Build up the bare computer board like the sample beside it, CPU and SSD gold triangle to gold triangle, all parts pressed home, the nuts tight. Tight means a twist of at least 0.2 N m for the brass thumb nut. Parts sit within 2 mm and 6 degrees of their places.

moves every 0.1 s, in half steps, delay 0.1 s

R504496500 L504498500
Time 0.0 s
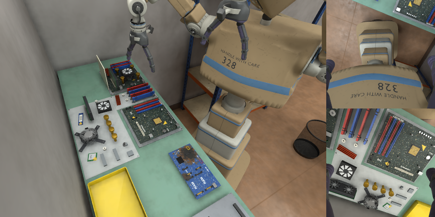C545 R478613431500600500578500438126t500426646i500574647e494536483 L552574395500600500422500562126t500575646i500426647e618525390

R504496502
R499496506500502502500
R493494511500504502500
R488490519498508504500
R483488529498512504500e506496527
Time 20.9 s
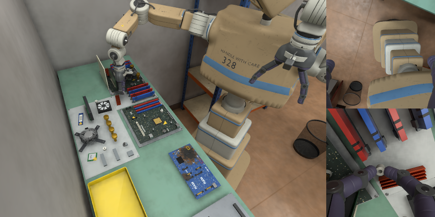C545 R450669450500600500498500400009t500487646i500512646e475579493 L592591364500600500422500562126t500575646i500426647e650522362

R584468435500482500500
R595486426502480500500
R597496424502478498500
R597498426500478498500
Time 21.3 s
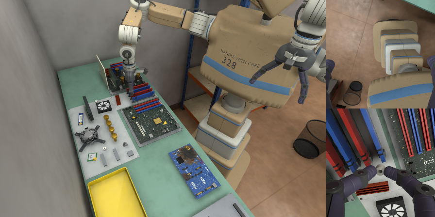C545 R466661437499600500511500401009t500487646i500512646e475574486 L592591364500600500422500562126t500575646i500426647e650522362

R597498426498480498500e507488418
R599498422498478498500e518474403
R599498422500478498500e525472400
R597496424500478500500e531484400
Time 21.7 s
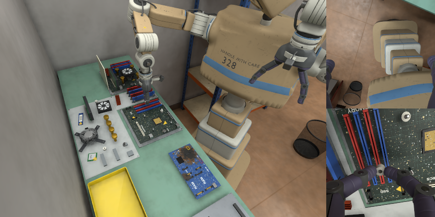C545 R486662420499600500527500404009t500487646i500512646e476571468 L592591364500600500422500562126t500575646i500426647e650522362

R599498424498478500500e539496399
R595500426498480498500e544498405
R588502433500482498500
R560510455500486500500
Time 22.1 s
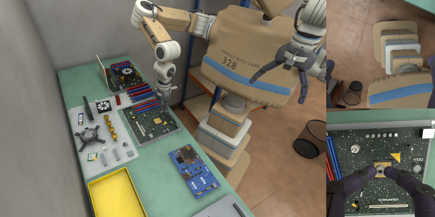C545 R507662404499600500542501409009t500487646i500512646e485568446 L592591364500600500422500562126t500575646i500426647e650522362

R536518473498492500500
R513514491
hold
hold
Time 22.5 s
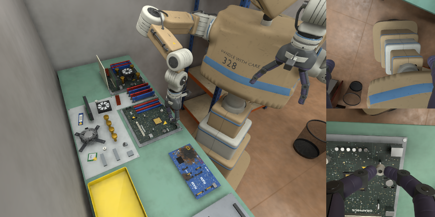C545 R515665397499600500548501412009t500487646i500512646e490571437 L592591363500600500422500562126t500575646i500426647e650522362

R502498502
hold
R500498502500498500500
R500502504
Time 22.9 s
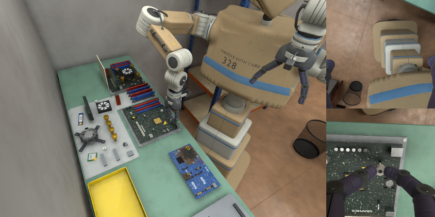C545 R515665397500600500548500412009t500487646i500512646e490571437 L592591364500600500422500562126t500575646i500426647e650522362

R500508504
R500516502
R500520502
R502522502
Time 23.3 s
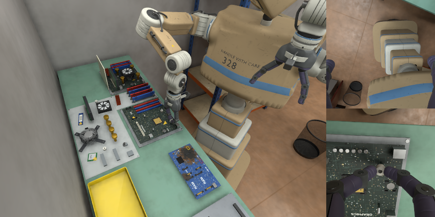C545 R515668397500600500548500412009t500487646i500512646e489572437 L592591364500600500422500562126t500575646i500426647e650522362

R502522502
R502520500
R502510502
R502502502
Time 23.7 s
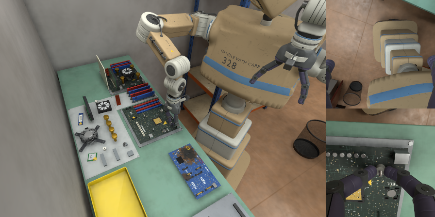C545 R515673397500600500548500412008t500487646i500512646e489576436 L592591364500600500422500562126t500575646i500426647e650522362

hold
hold
Rt500506498i500491497
Rt500502499i500497499
Rt500499500i500501500
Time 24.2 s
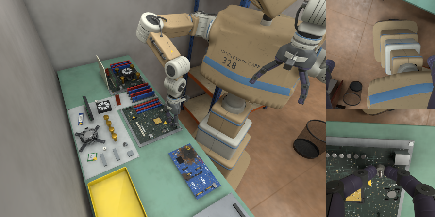C545 R515673397500600500548500412009t500487646i500512646e489576436 L592591364500600500422500562126t500575646i500426647e650522362

R500496502t500497500i500503500
Rt500497500i500503500
hold
Ri500502500
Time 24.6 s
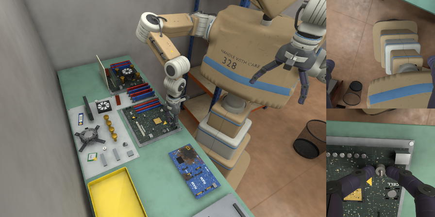C545 R515673398500600500548500412015t500483646i500515646e489576436 L592591364500600500422500562126t500575646i500426647e650522362

Ri500502500
R502494500i500502500
R502480500t500499500
R502462502
R502454502500500498500
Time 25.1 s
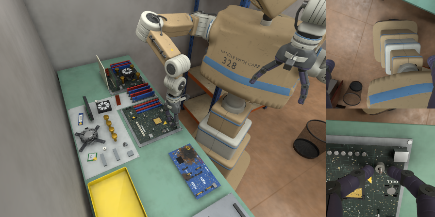C545 R515670397500600500548500412018t500482646i500517647e489575436 L592591364500600500422500562126t500575646i500426647e650522362

R502454502
R502470502
hold
hold
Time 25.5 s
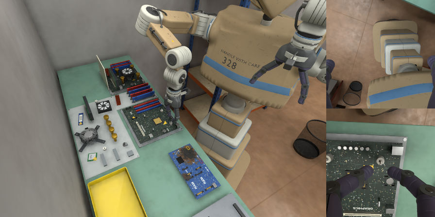C545 R515663398501600500548500412019t500482646i500517647e489570439 L592591364500600500422500562126t500575646i500426647e650522362

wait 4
R500498502
hold
hold
R502498502
hold
B501497504
B504488516
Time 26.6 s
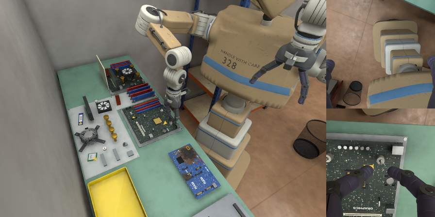C545 R515663398501600500548500412019t500482646i500517647e489570439 L592591364500600500422500562126t500575646i500426647e650522362

B509475532
B515463547
B519454559
B521449567
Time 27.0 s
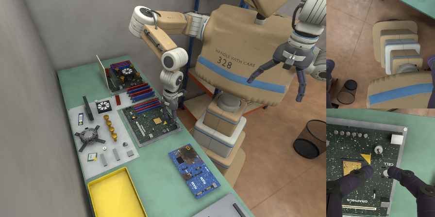C545 R510663393500600500556500417019t500482646i500517647e480570432 L590591366500600500417500555126t500575646i500426647e647522370

B522447569
B522448567
B518455558
B515462550
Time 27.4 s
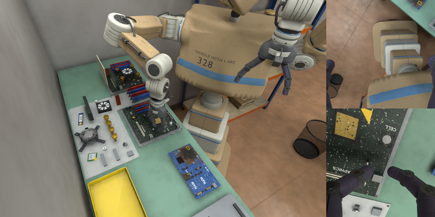C545 R497663381501600500571500429019t500482646i500517647e462570413 L581591370500600500408500538126t500575646i500426647e638522384

B510475533
B505488516
hold
hold
